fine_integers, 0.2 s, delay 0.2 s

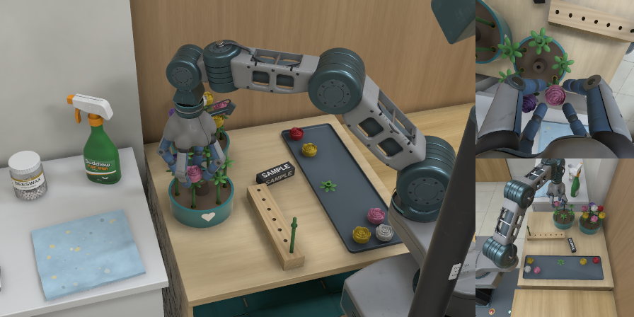R 475 418 162, 0 0 -100, -85 53 0, 50, tips 0 -35 157, 34 0 157, 0 35 158, -34 0 157. Base. Camera -561 643 1059, 74 -24 -63, -29 -96 2
47519,41769,16191,15187,-27452,13,5021,0,-3459,15734,3404,0,15746,0,3463,15774,-3426,0,15736,0,0,0

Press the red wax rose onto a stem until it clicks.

48527,40171,19321,15135,-27485,9,5058,0,-3477,15730,3417,0,15743,0,3493,15768,-3369,0,15764,0,1,-1
